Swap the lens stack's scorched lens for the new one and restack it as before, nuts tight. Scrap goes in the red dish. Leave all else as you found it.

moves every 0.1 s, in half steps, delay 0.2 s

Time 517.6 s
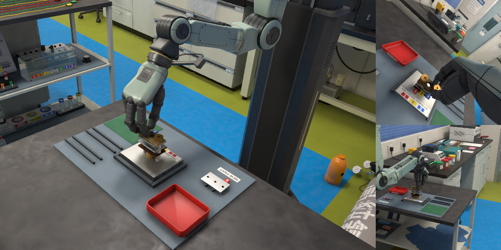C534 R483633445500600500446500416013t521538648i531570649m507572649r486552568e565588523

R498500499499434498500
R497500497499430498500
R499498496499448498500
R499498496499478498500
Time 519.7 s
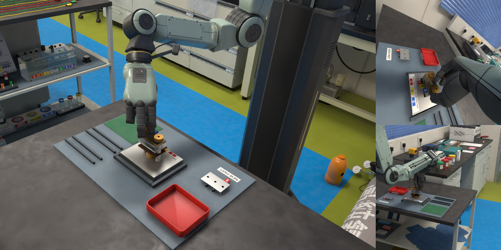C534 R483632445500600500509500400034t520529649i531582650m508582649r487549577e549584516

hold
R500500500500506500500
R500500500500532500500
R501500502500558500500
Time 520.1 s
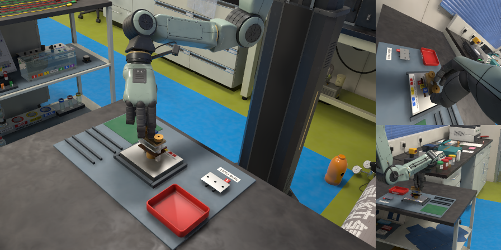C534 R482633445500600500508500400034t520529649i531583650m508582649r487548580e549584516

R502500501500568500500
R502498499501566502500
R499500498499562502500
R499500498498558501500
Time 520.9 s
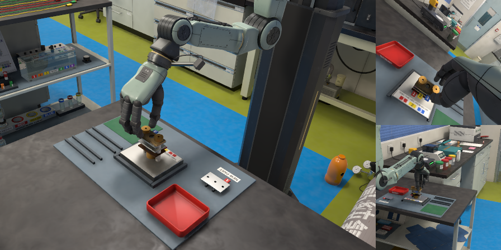C534 R482632445501600500435500424034t520529649i531583650m508582649r487548580e565588523

R471498485t499507499
R483500478500500500500t501509499
R494500472t503509499
R508500471t504506499
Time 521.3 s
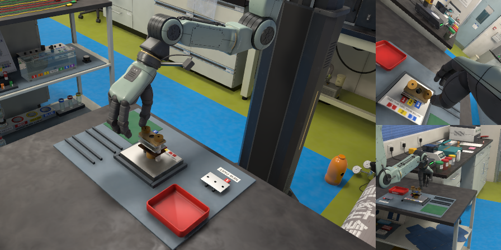C534 R474632443500600500432500427038t517525649i531583650m508582649r487548580e560587519

R518500474t504503500
R526502480t505501501
R530502488t503498501
R527500499t500496501
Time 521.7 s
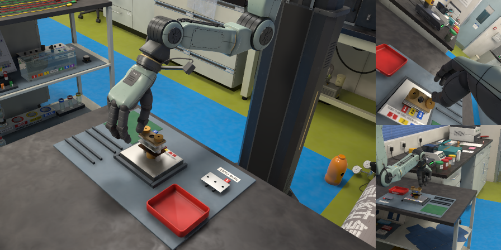C534 R476632437500600500432501427030t519534648i531583650m508582649r487548580e558586516

R524500510
R514500519t499496500
R505502524t498496500
R493500527
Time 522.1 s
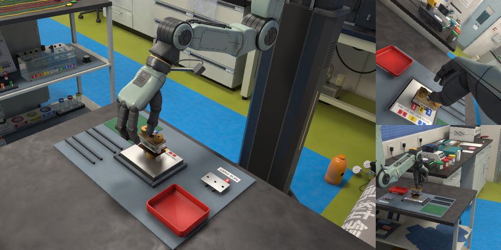C534 R481632437500600500432500427031t521533649i531583650m508582649r487548580e561587518

R485502527t496497500
R475502523t493497500
R467502515t490500500
R466504503t491505499
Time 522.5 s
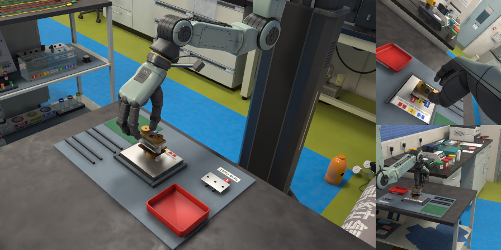C534 R480631442501600500432500427038t525526649i531583650m508582649r487548580e563588521

R472504489t494508499
R483500478t499507499
R495498474t501505499
R508498475t504502500
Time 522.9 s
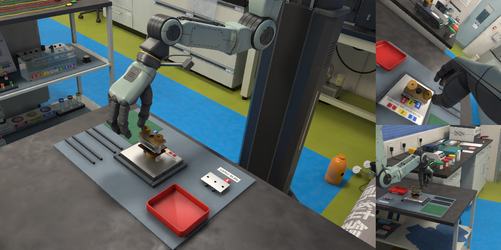C534 R474632443501600500432501427036t515527649i531583650m508582649r487548580e560587519

R516500477
R524502481t507498501
R530502488t508496501
R531502498t507495501
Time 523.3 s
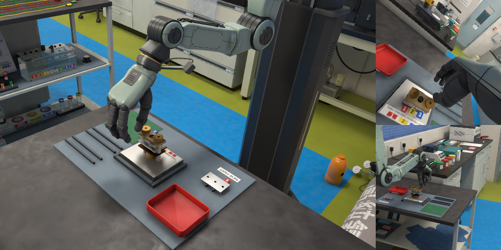C534 R475631437500600500432500426030t514534647i531583650m508582649r487548580e558586516

R525502509t504494501
R514500521t500497501
R503500526t498500500
R492500525t497501500
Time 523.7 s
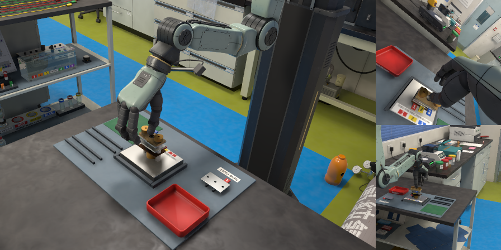C534 R481632437500600500432500426035t522529649i531583650m508582649r487548580e561587518

R484502525
R475502522t493500500
R469502515t490501500
R466504505t489506499
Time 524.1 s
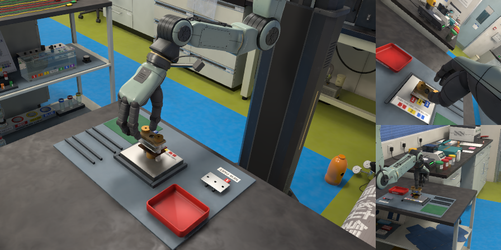C534 R480631442501600500432500427037t527527649i531583650m508582649r487548580e563588521

R469506492t491510498
R481502478t497510498
R497500474t502504499
R507498473t504499501
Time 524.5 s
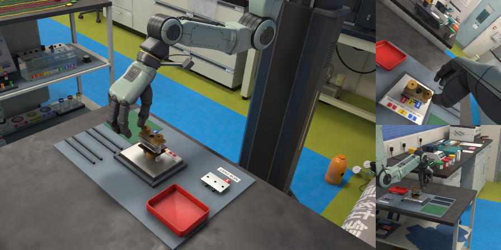C534 R474632443501600500432501427035t515528649i531583650m508582649r487548580e560587519

R514498477t505497501
R524500481t506496501
R530500488t508495501
R531500500t506494501
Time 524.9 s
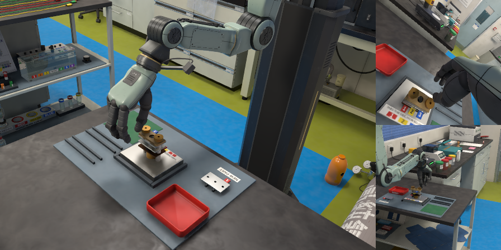C534 R475632438500600500432500426030t514534648i531583650m508582649r487548580e558586516

R525500509t504493501
R516502520t501496501
R505500524t498500500
R492500525t497502500
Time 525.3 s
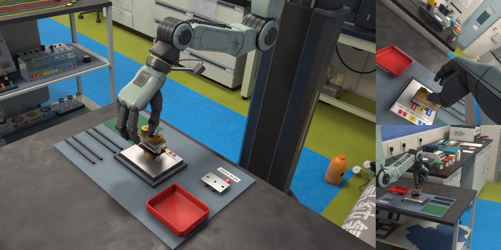C534 R481631437500600500432500426036t523528649i531583650m508582649r487548580e561587518

R484502525t496502500
R475502523t493502500
R469502515t490503499
R466502503t490508498
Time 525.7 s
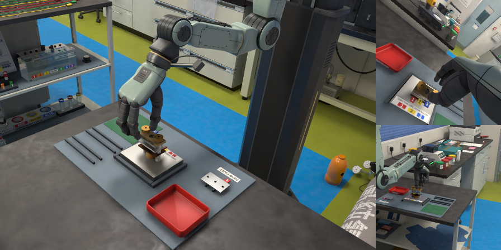C534 R480631442501600500432500427038t526526650i531583650m508582649r487548580e563588521

R470502490t493511498
R481502478t499510498
R497500474t502503500
R508498475t504498501
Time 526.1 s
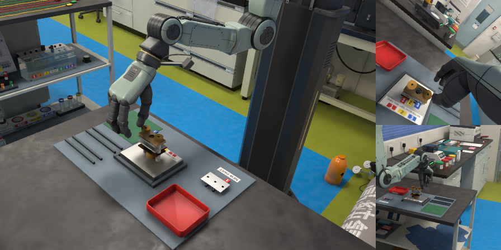C534 R474632442501600500432501427033t515531648i531583650m508582649r487548580e560587519

R514498477
R524500481t506496501
R530500488t507494501
R531500500t505494501
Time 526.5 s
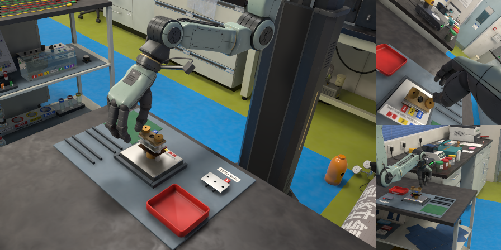C534 R475631438500600500432500426030t514534648i531583650m508582649r487548580e558586516

R525500509t503493501
R516502520t501494501
R508502521t498500500
hold
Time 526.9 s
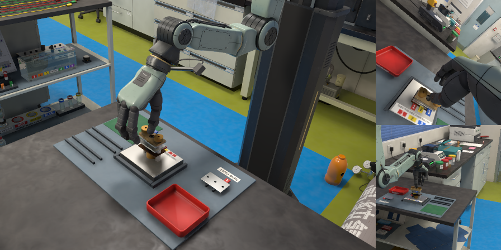C534 R481631437500600500432500426035t522528649i531583650m508582649r487548580e561587518

Rt497502500
Rt497502500
R498500501t497502500
R495500505t497502499
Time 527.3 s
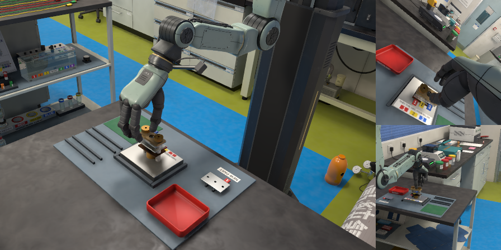C534 R482631439500600500432500427035t521528649i531583650m508582649r487548580e563588520

R490500515t496502499
R487500520
R490500515t493502499
Rt491503499
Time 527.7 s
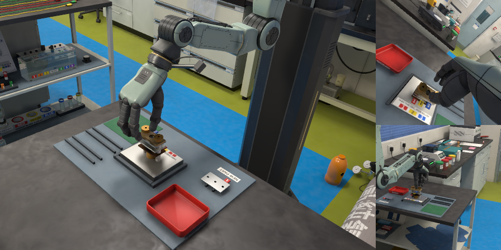C534 R481631441501600500432500427035t524529649i531583650m508582649r487548580e563588520

Rt491505499
Rt491506499
R494502500t493507499
Rt495509499
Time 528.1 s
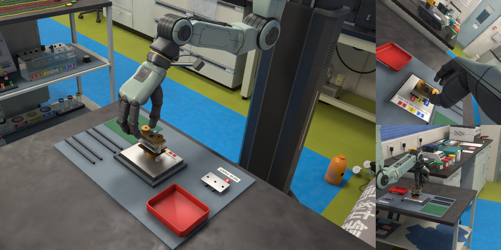C534 R481631442501600500432501427038t521526649i531583650m508582649r487548580e563588521

hold
Rt499511498
R492502500t500511498
R483502507t501512498
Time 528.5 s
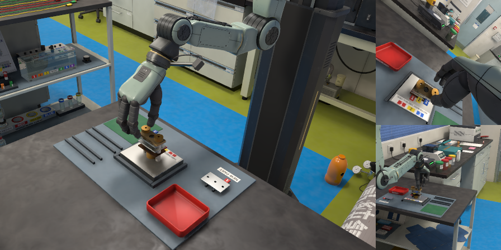C534 R480631443501600500432501427038t515525649i531583650m508582649r487548580e563588521

R473502508498502501500t502512498
R471502500
R476502490t504509499
R484500482t504506499
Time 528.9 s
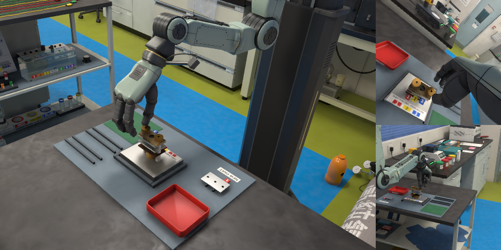C534 R478631444501600500432501427034t515529648i531583650m508582649r487548580e562587521

R495498474t504500500
R507500473t502494501
R516500475t502492502
R524500481500500500500t504491502
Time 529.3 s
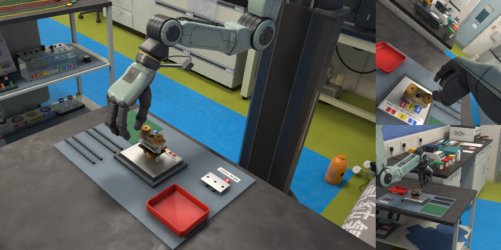C534 R474631440501600500431500427026t517537647i531583650m508582649r487548580e559587518

R530500488t504490502
R531500500t503490502
R526502511t502489502
R519504522t501489501
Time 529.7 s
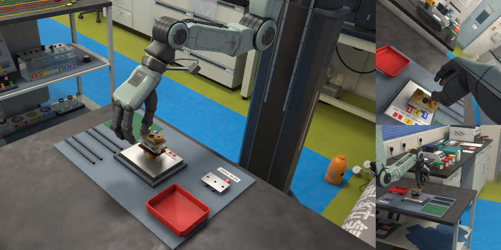C534 R479631436500600500432500427029t520535648i531583650m508582649r487548580e560587517

R505500526t499495500
R495500526t498499500
R486500525t498502500
R476500519t498503500
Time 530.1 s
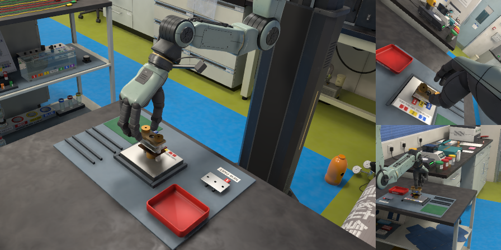C534 R482631441500600500431500427039t522524649i531583650m508582649r487548580e563588520

R472500510t498505499
R471500502t498506499
R476500490t498508499
R484500480t500509499
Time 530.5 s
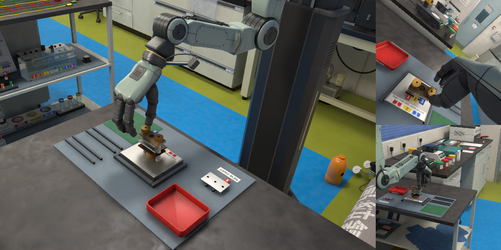C534 R477631444501600500431500427041t520523649i531583650m508582649r487548580e562587521

R495500474t502507499
R507500473t503506499
R517500472t505503500
R527500476
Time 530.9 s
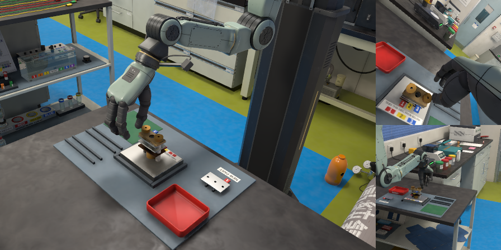C534 R474631441501600500432501427031t515532648i531583650m508582649r487548580e558587518

R533500485t509497501
R532500497t507494501
R525500509t504493501
R516502518t501494501
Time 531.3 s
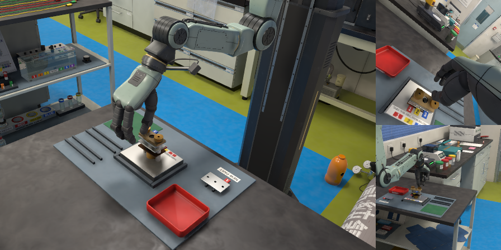C534 R479631437500600500432500427028t521536648i531583650m508582649r487548580e560587517

R503500524t497498501
R493500527
R492500525500508500500t495500500
R502504522500532500500
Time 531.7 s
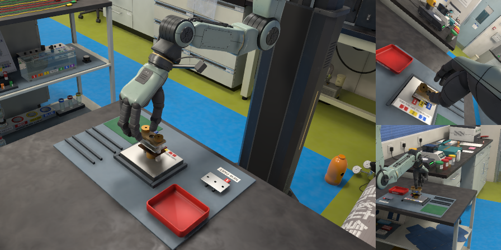C534 R482631441501600500431500427035t523529649i531583650m508582649r487548580e563588520

R512508521500550500500t494502499
R517506516501556502500
R510502506502558501500t500501500
R504502499502558499500
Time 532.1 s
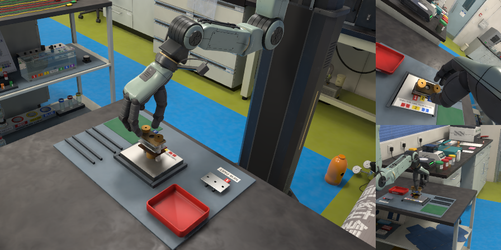C534 R482632445501600499417500444034t519529649i531583650m508582649r487548580e567588523

R499500496502560499500t502500500
R499500496502562499500
R499500496500566500500
R497500497500572500500
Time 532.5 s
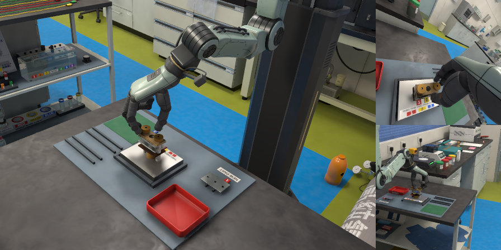C534 R484632446500600500400500492033t519530649i531583650m508582649r487548580e567588521

R497500497502576499500
R497498497502552499500
R498498499502520499500
hold
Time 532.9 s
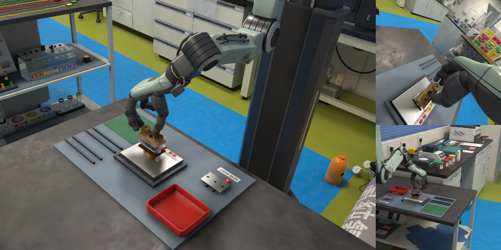C534 R483632445499600499410500544034t520530648i531583650m508582649r487548580e561585509

hold
Ri500499500
R498500501499500498500t500504500i500495500m501496500
Ri500495500
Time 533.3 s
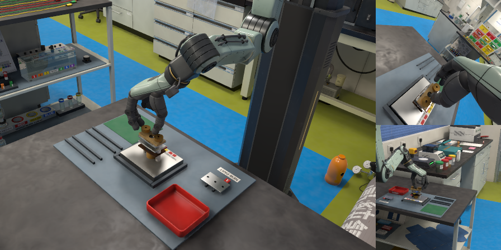C534 R483632446500600500412500547034t520530648i531583650m508582649r487548580e559585506

R498502501t500504500i500495500m500496500
Rt500504500i500495500m500496500
Ri500495500m500496500
Rt500503500i500494500m500496500
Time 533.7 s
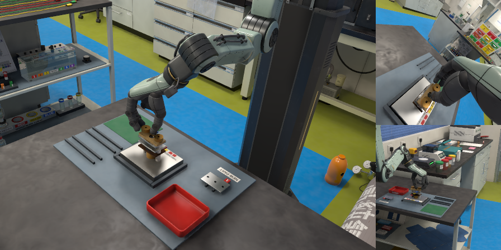C534 R483632446500600500412501547024t520534648i531577650m508578649r487548580e559585506

Rt500504500i500499499m500496500
Rt500499500i499498499m500501500
Rt500504499i499496499m500499499r500500499
Rt501508498i499494499m500497499r500500496
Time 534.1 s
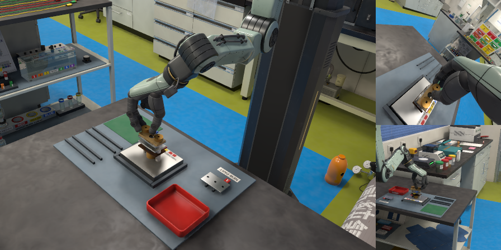C534 R483632446500600500412500547018t520537649i531573650m508574650r487548580e559585506

Rt500506498i499496499m500497499
Rt500507498i499495499r500500496
R500500500500494500500m499497499r500500497
R500500500500466500500t501508498r500500497
R502498499500436500500r500501497
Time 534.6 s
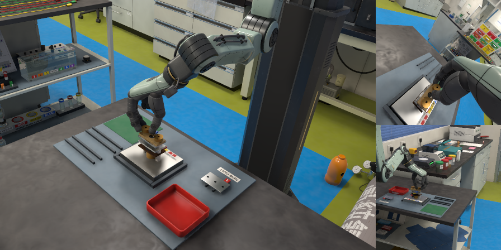C534 R483632446500600500412500547017t520538648i531573650m508574649r487548576e559585506

R502498501500426500500i499495498r500501497
R501500502498430501500t501509498i499494498m500496499r500501497
R500500500498434501500t500510497i499493497m500496498r500501497
R502498499498438501500
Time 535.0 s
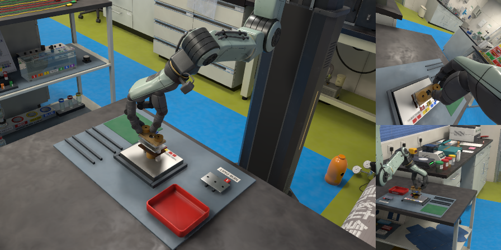C534 R483632446501600501400501510016t520538648i531573650m507574649r487549572e564587515

R502498499498440501500t500511497i499492498m500495498r500501498
R500498500498442501500r500502499
R500498500498444501500
R502498499498444501500
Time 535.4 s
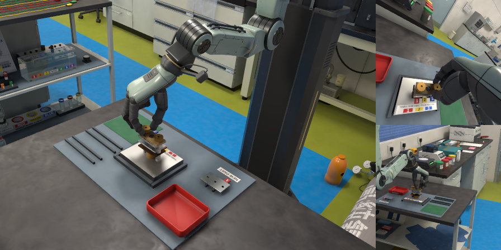C534 R483633446501600501408501462015t519539648i531573650m507574649r487550568e568588523

R502498499500444500500
R502498499500444500500
R502498499499442498500
R502498499499438498500
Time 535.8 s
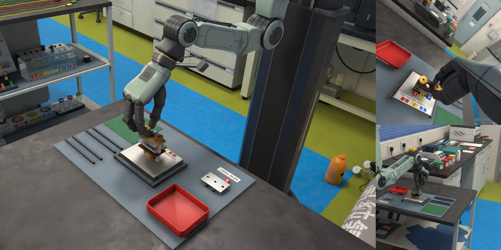C534 R483632446500600500432500427015t518539648i531572650m507573649r487552568e567588524

R502500499500436500500
R502500499500434500500
R502498499499430498500t504511497
R502498499499426498500
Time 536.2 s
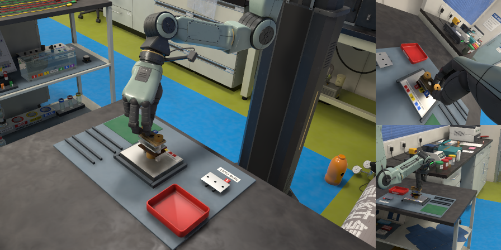C534 R483632446500600500473500404015t518538648i531571650m507573649r487552568e559587521

R502500499500420500500
R502500501500414500500
R502498501502410499500
R502494499502410499500
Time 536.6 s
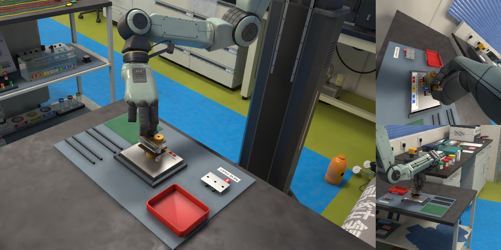C534 R483632446500600500529500404015t519538648i531571650m507573649r487552568e545583514

R502492499501424498500
R502492501501460498500
R504494501500490500500
Rt501513496i499495498
